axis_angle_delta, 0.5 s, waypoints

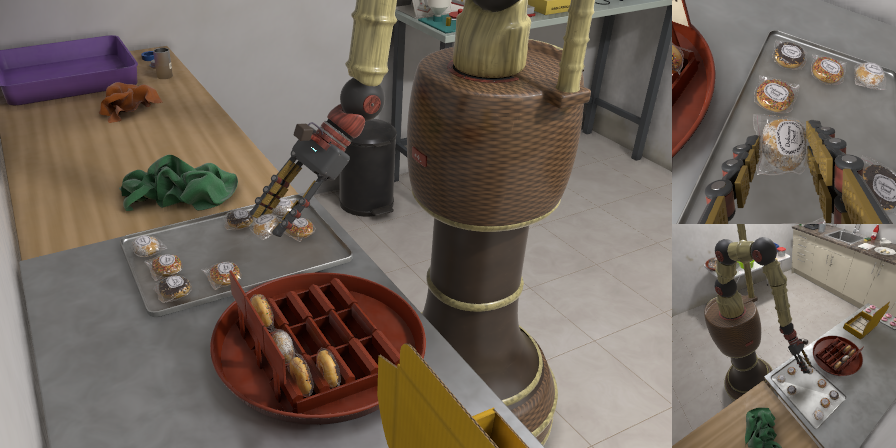R 618 160 93, 69 4 -72, 28 -93 22, 44. Base. Camera 980 1226 778, -36 -77 -53, -91 43 -1

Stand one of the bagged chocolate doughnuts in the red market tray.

position: 1.6 9.2 0.8; rotation: -0.62 -0.08 0.78 56.6; gripper: 4.4
base: 0.0 0.0 0.0
